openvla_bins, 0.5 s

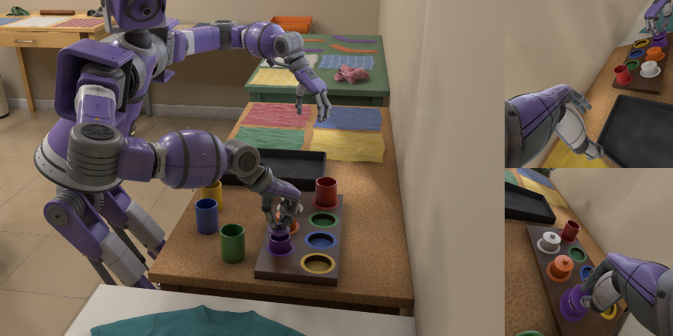R 65 127 1216, 2 90 44, 91 -20 36, 5, tips 15 32 124, 24 52 125, 6 51 124, -10 43 56. L 178 -165 1603, 2 90 44, -71 -30 64, 72, tips 15 -3 124, 24 -90 126, 6 -90 126, -10 -40 66. Base. Camera 1541, -2 -90 -44

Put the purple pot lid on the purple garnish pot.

129 136 131 128 128 128 0 128 128 128 128 128 128 128 128 128 128 128 128 128 128 128 128 128 128 192 128 128 128 128 128 128 128 128 128 128 128 128 128 128 128
